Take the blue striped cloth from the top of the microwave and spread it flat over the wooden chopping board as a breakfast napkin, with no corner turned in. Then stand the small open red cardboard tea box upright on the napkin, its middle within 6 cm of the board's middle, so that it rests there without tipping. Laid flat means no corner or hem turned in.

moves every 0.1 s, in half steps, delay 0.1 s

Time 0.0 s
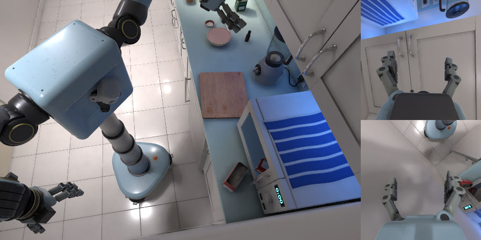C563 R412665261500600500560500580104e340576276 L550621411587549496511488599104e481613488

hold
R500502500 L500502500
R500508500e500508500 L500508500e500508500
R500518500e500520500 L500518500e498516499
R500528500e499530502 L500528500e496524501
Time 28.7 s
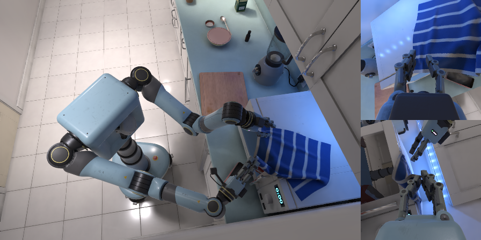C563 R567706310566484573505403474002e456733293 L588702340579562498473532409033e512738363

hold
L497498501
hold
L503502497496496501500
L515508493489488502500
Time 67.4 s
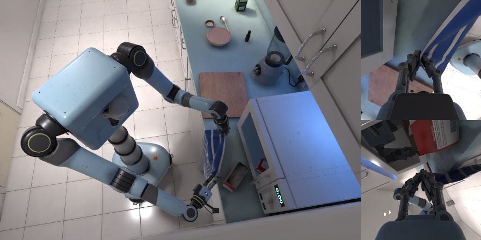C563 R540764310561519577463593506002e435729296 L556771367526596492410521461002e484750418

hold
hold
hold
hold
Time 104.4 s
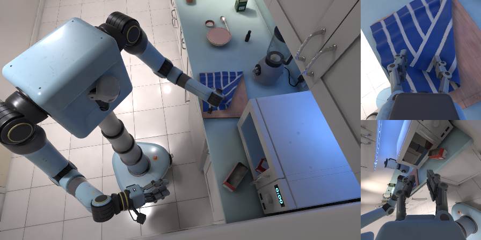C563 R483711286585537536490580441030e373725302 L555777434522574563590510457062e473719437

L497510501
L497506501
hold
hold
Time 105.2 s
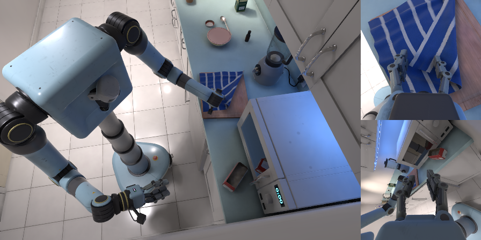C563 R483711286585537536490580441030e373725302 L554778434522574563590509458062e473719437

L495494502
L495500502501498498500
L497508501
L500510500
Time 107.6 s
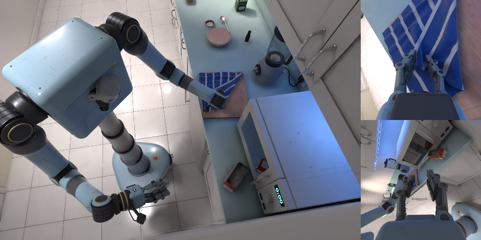C563 R483711286585537536490580441030e373725302 L550778436503571570575544451023e479718431

L505496498512500536500
L505498498511500534500
L505498498510500527500
L503498499507500517500
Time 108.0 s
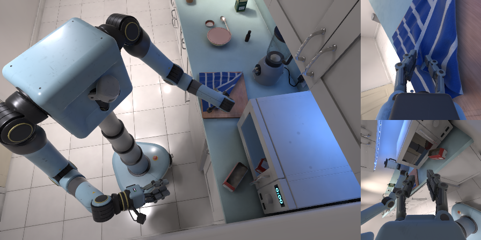C563 R483711286585537536490580441030e373725302 L551777435488565575564563455023e487715423

hold
L500500500499500502500
hold
hold
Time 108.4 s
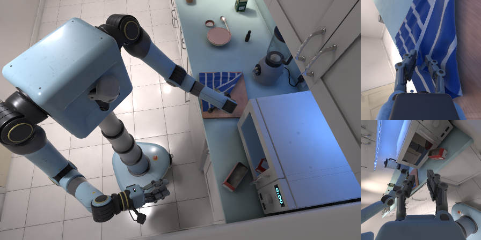C563 R483711286585537536490580441030e373725302 L551777435485563576561567457023e490713419

hold
L497498501500500500490
L497496503500500500490
L497494503500500500490
L497494503500500500492
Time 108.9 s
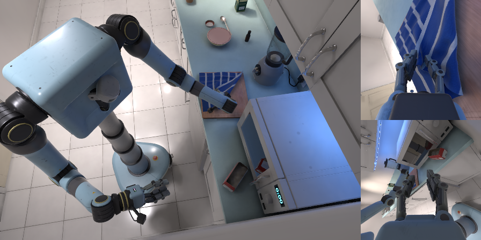C563 R483711286585537536490580441030e373725302 L551777435485563576561567456015e490713419

L495496502500500500493
L495496502
hold
L502496501
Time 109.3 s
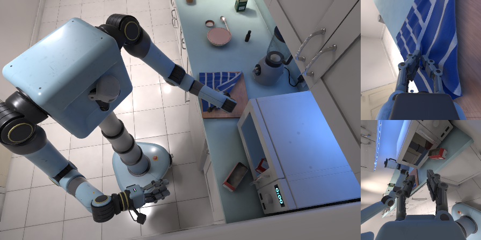C563 R483711286585537536490580441030e373725302 L550776436485563576560567456004e489714421

L504490499
L507480498
L505472498
L502472501
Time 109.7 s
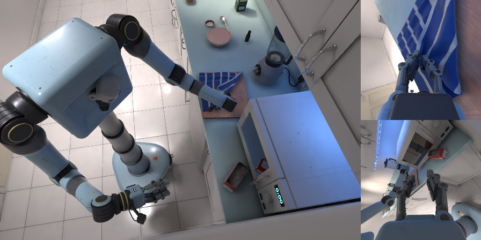C563 R483711286585537536490580441030e373725302 L551773435485563576561567456004e489714421

L499482502
hold
hold
hold
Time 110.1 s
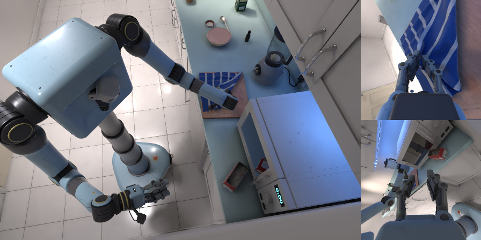C563 R483711286585537536490580441030e373725302 L551770436485563576560567456004e489714423

hold
hold
L507494498494508494500
L517488493488516487500
L529478489483522483500
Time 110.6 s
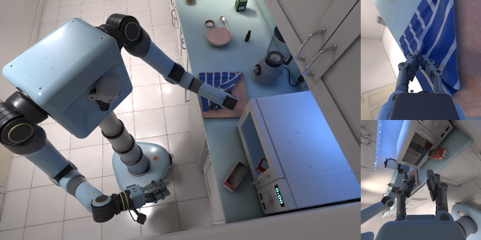C563 R483711286585537536490580441030e373725302 L552770435489566575561564453004e488714423

L541472485481524481500
L554470481480524480500
L556474480478526477500
L559478479478528477500
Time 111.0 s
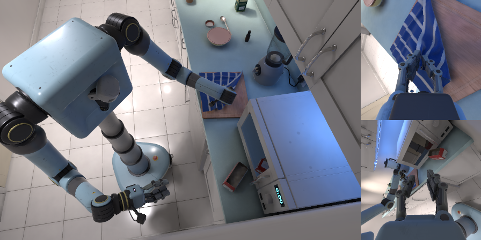C563 R483711286585537536490580441030e373725302 L563764431514576563558546433004e485714433

L557486478476528477500
L559492479476528477500
L559502479476528477500
L559512479478528477500
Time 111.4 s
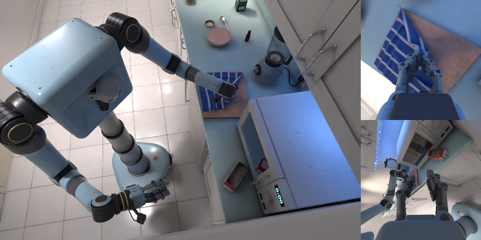C563 R483711286585537536490580441030e373725302 L573762427534580549550528418004e484713439

L559518479478526477500
L554526479480526480500
L552530480481524481500
L544534484485518484500
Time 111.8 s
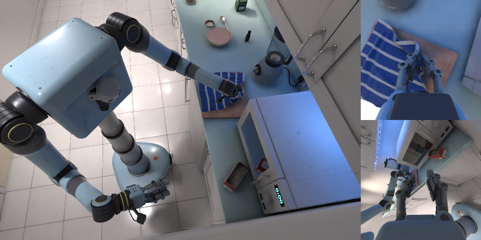C563 R483711286585537536490580441030e373725302 L585766423553580529537510408004e484712443

L540534484489512490500
L530532487494506494500
L523526489
L515520495
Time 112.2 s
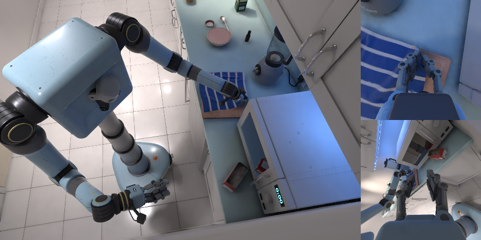C563 R483711286585537536490580441030e373725302 L593773420560577520531501405004e486712439

L508512496
L503504499
hold
L500500500
hold
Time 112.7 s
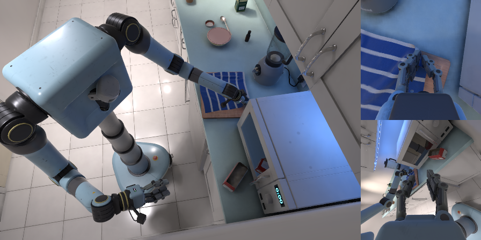C563 R483711286585537536490580441030e373725302 L594774419560577520531501405004e487712437

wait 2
L501498496
L503498492
L505500485
L507500481
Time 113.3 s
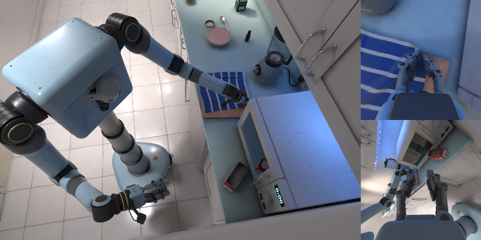C563 R483711286585537536490580441030e373725302 L595774418560577520531501405004e488712435

L505500485
L503498491500502500516
L504498495
L504496495500500500534
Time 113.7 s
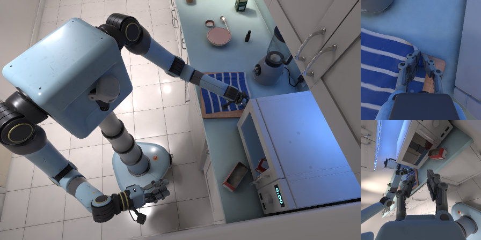C563 R483711286585537536490580441030e373725302 L596775415560577520530501405006e489712433

L504496495
L505496493500500500522
L504498495
L504498495
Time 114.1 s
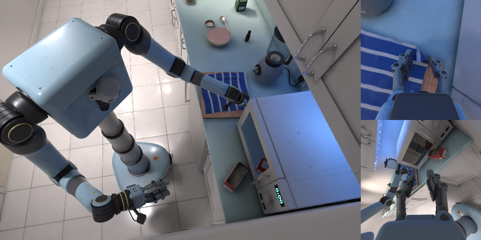C563 R483711286585537536490580441030e373725302 L597774414560577520530501405051e490712431

hold
hold
hold
hold
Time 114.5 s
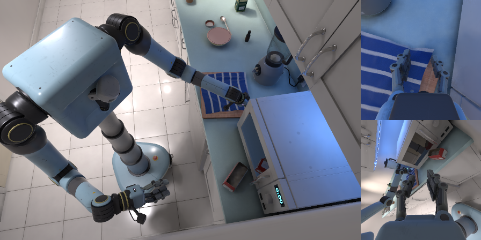C563 R483711286585537536490580441030e373725302 L597774414560577520530501405051e490712431

hold
L489490502503502499500
L473482505506504500492
L445472510511506500500
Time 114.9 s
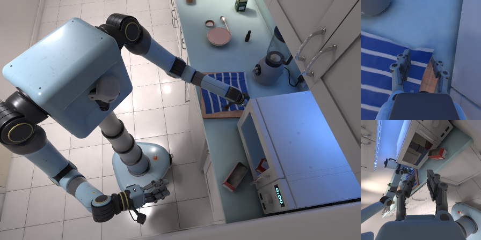C563 R483711286585537536490580441030e373725302 L597773414560577520530501405051e490712431

L421470514513508498487
L403478516515510499500
L398492519517512500493
L398502519517512500500
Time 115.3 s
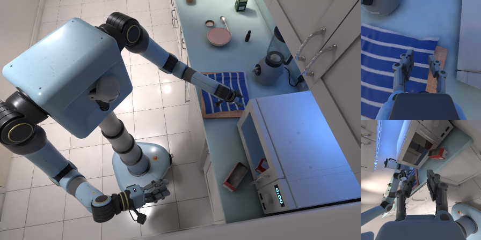C563 R483711286585537536490580441030e373725302 L582768416562575523525509404036e478715442

L398506517518510498493
L398508517518510498500
L401512515517510500496
L413524511515510499500
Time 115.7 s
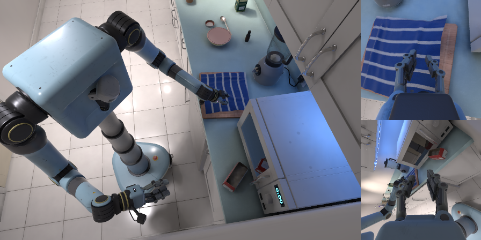C563 R483711286585537536490580441030e373725302 L559769420565571527516522404021e458717453

L432534507513508498500
L453542502509506499500
L470538500
L484530498
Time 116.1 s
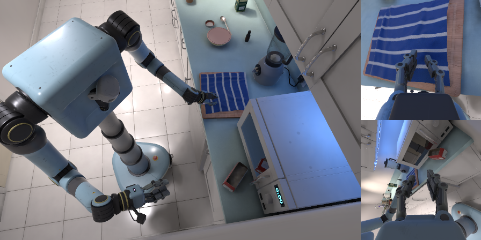C563 R483711286585537536490580441030e373725302 L547776421567568529511529405020e447719452

L491518501
L496508501
hold
hold
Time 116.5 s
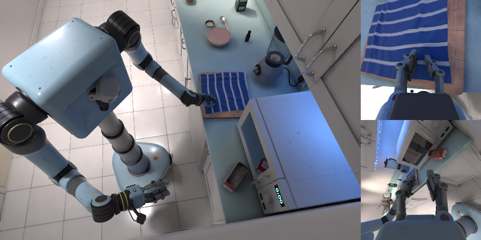C563 R482711286585537536490580441030e373725302 L546778420568567529511530405019e446719451

hold
L493506502
L487506502
L480504501
L476504502
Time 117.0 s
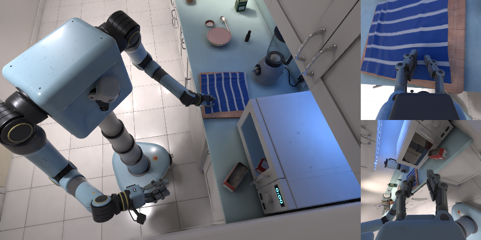C563 R483711286585537536490580441030e373725302 L545778420568567529511530405019e445719451

L478504503
L480504501
L485504501
L489502500
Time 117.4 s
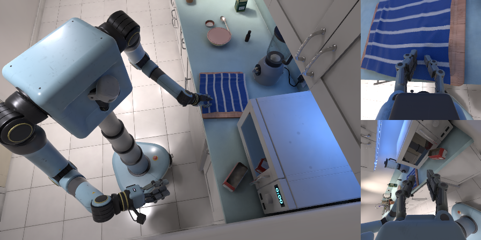C563 R482711286585537536490580441030e373725302 L541778420568568529511530405019e441719452

L496492501
L498478499
L502456494
L501446490
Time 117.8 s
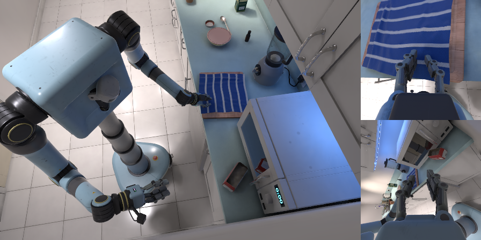C563 R483711286585537536490580441030e373725302 L539776420567568529511529405020e441718453

L501460492
L501482498
hold
hold
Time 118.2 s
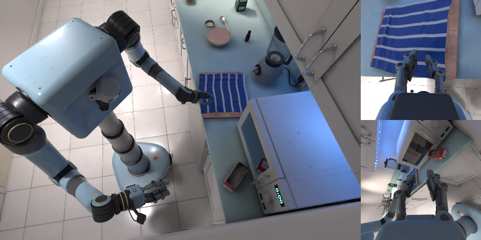C563 R483711286585537536490580441030e373725302 L539769419567568529511529405020e441717455

hold
L515500495496506501500
L536500489489512502497
L572498483486518503500
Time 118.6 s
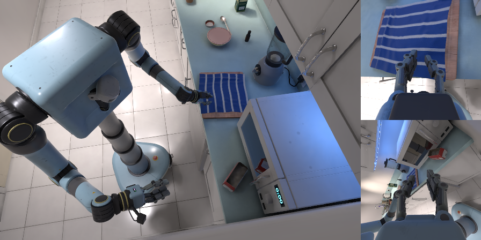C563 R482711286585537536490580441030e373725302 L540769419567568528510529405020e442717455

L597498478484520503496
L614500473484522503500
L614502473483522505500
L614504473483522505500
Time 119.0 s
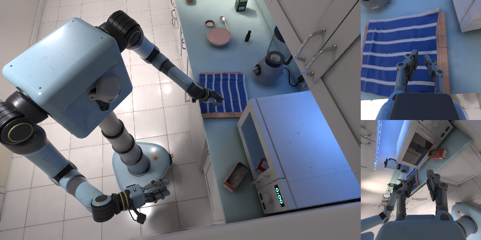C563 R483711286585537536490580441030e373725302 L558769415569572512497519402015e458714458

L614508473482522504500
L614512473482520502500
L608514473484520503500
L582510478487518502500
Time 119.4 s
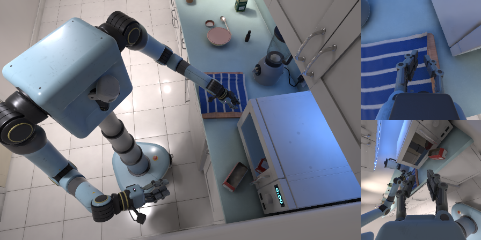C563 R483711286585537536490580441030e373725302 L581771409567574493482507402015e475712452

L554508485489514500500
L539512486
L539516480
L538518477
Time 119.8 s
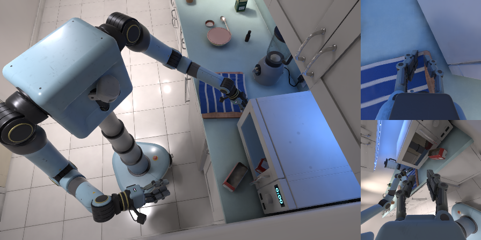C563 R483711286585537536490580441030e373725302 L595774406565574482473500404015e486710444

L530518481
L517516489
L506514494
hold
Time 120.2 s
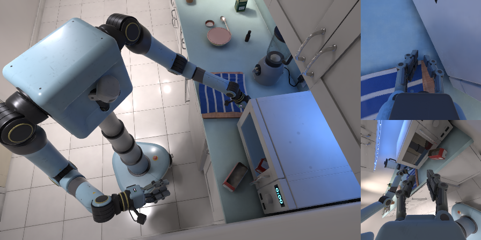C563 R483711286585537536490580441030e373725302 L602777402565574482473500404015e492710434

hold
L498496499
R502500501 L496478501
L490450503
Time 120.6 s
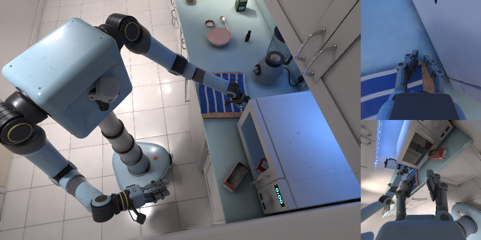C563 R483711286585537536490580441030e373725302 L602777402565574482473500404015e491710435

L482430504
L484448503
hold
L500500500
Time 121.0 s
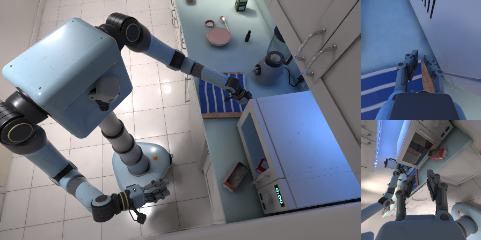C563 R482711286585537536490580441030e373725302 L599766402565574482473500404015e489709442

hold
hold
L481488517
L463478531
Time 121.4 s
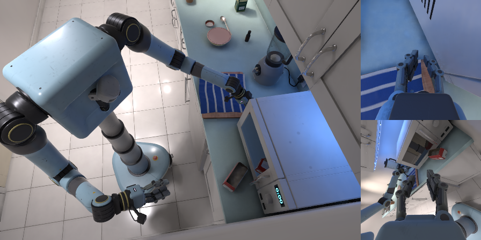C563 R483711286585537536490580441030e373725302 L599766402565574482473500404015e489709442

L435458532499496502500
L414442520497492503500
L403430504496486505500
L405428487495480507503
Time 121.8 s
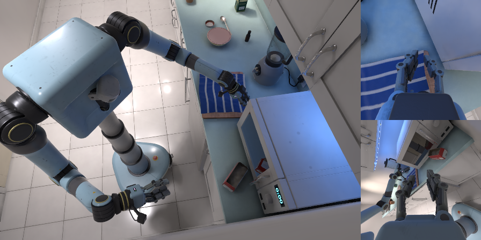C563 R483711286585537536490580441030e373725302 L585757408565574484477499403015e480704462

L414426467495478507500
L424424451495478507512
L437422433497476508500
L450420420497474508511
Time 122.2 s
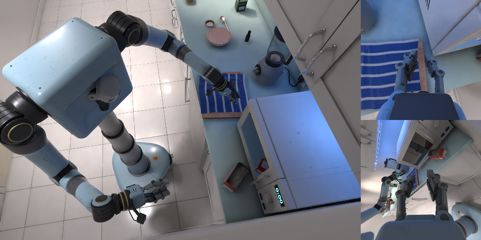C563 R483711286585537536490580441030e373725302 L570744402564576490489496401024e478702466

L464422406495474507500
L477426398495474507510
L488428392495474507500
L494430387495474507511
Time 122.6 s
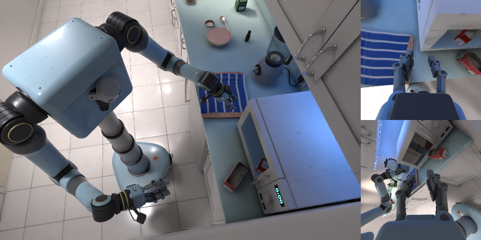C563 R483711286585537536490580441030e373725302 L562728386561579499507493401041e477716440

L497432384495474507500
L499434383497472508511
L502436382497472508500
R500498500500500500500 L501438384495474507510
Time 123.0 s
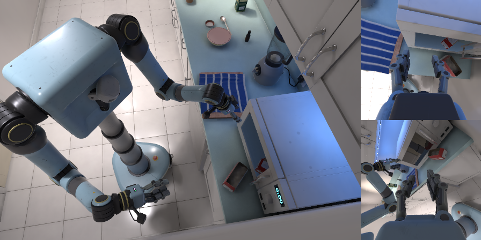C563 R483711286586537536490580441030e373725302 L561714361556583508529491405060e479714389

L501440386495474507500
L501442386496476505510
L501444386496476505500
L501448386494476504511
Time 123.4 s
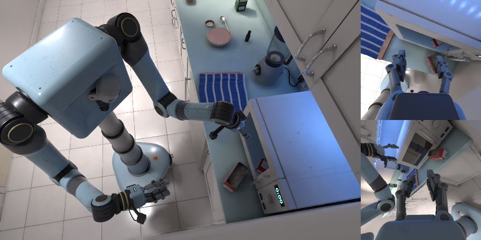C563 R483711286586537536490580441030e373725302 L562702337549585516546490412076e483698365

L503450386494476504500
L502452388494478506508
L500458398494480506500
L498464412494482504500
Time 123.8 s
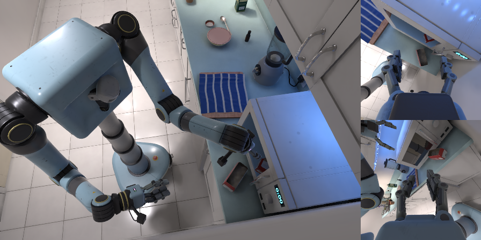C563 R483711286586537536490580441030e373725302 L562692314543588522561490421090e489676351

L495474437495486502500
L495482460495492502500
L498494482
hold
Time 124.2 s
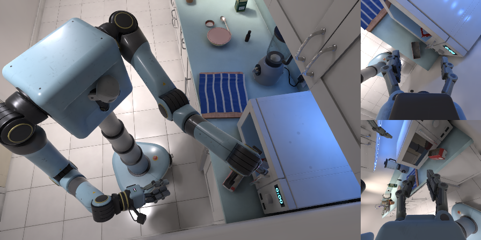C563 R483711286586537536490580441030e373725302 L561687303539589524568490427090e492662347

L500502500
hold
hold
hold
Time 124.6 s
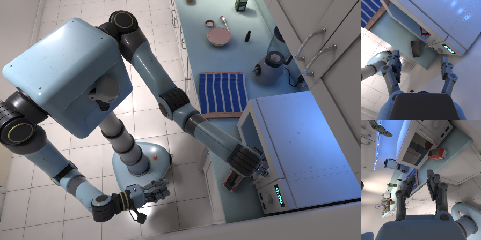C563 R483711286586537536490580441030e373725302 L561687302539589523568489427090e492663348

hold
R499504502 L499504502
R497512501e500512500 L500512500e500510500
R498522499e500524500 L500522500e502520501
R500530500e501534498 L500530500e502532501
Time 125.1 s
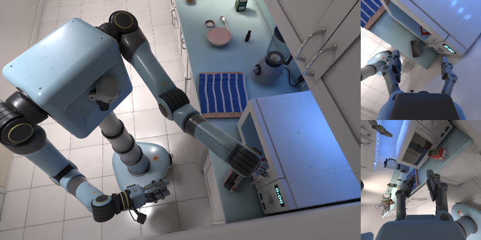C563 R483713286585537536490580441030e373727302 L561689302539589523568489427090e492665348

R500538500e502540501 L499538502e500540500
R499546502e499544502 L499546502e500546500
R499554502e496546505 L499554502e500550500
R500552500e499544504 L500552500e500548500
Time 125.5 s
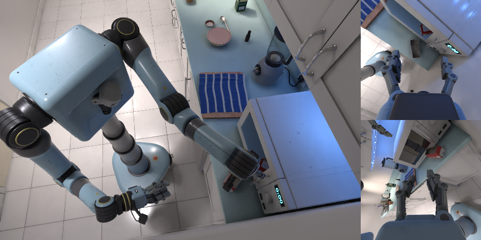C563 R483720286585537536490580441030e373733302 L561696302538589523568489427090e492672348

R500548500e499544502 L500546500e500546500
R500542500e501544498 L500540500e500542500
R497542501e500544500 L497542501e500544500
R497540501e501544498 L497540501e500544500
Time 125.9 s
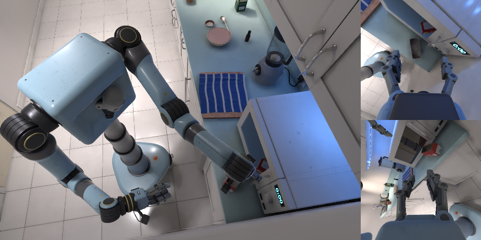C563 R483730286586537536490580441030e373742303 L562706302539589523568489427090e492681348

R500542500e500544500 L499542502e500544500
R500542500e502544501 L500540500e501542498
R500544500e500544500 L500546500e500544500
R499544502e500544500 L500544500e501544498
